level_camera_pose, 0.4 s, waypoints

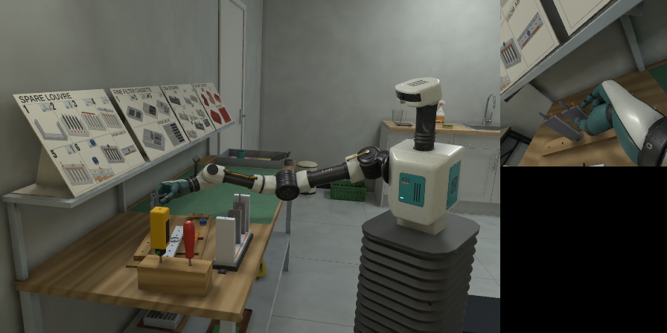R -324 454 1335, -33 31 -89, -94 0 35, 11, tips 15 29 124, 15 65 126, 7 43 74, -10 40 66, -21 39 60. Base. Camera 580, 1 23 97, 100 -2 0
R419614584467531411406500535011t500500500i500500500m500500500r500500500l500500500 B500500500

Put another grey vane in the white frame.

R419614584467531411406500535002t500505500i501491500
